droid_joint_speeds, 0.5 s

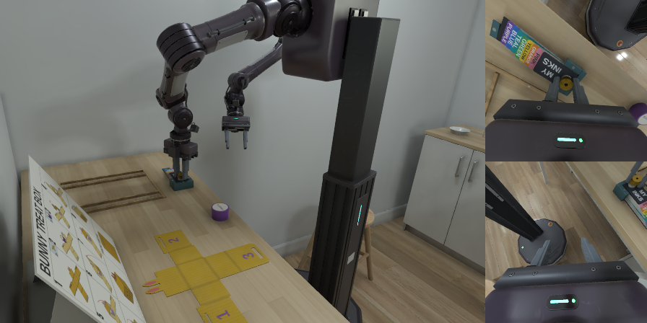R joints 72 7 -117 71 -45 31 -162, 338 85 905, -51 42 -75, 63 78 1, 59. L joints 24 73 -64 103 -54 -23 -149, 325 367 866, 1 0 -100, -97 -23 -1, 25. Torso joints 895. Base. Camera -582 1044 1379, 63 -68 -38, -72 -69 5

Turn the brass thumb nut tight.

[0.00, 0.00, 0.00, 0.00, 0.00, 0.00, 0.00, 0.47, 0.00, 0.00, 0.00, 0.00, -0.01, -0.02, 0.01, 0.58, 0.000, 0.000, 0.000, 0.000]
